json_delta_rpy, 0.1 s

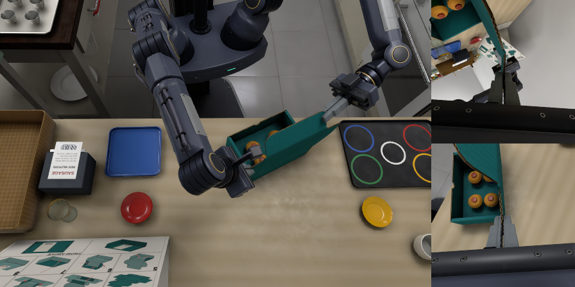R 644 -87 173, -11 59 -80, 99 16 -2, 2. L 587 136 244, 33 -90 -29, 84 14 53, 2. Base. Camera 834 -274 875, -37 17 -91, 32 94 5

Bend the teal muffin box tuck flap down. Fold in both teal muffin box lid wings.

{"right": {"grip": 0.00}, "left": {"position": {"x": -4.1, "y": -0.8, "z": -3.7}, "rotation": {"roll": 1.2, "pitch": -7.7, "yaw": 0.2}, "grip": 0.00}}
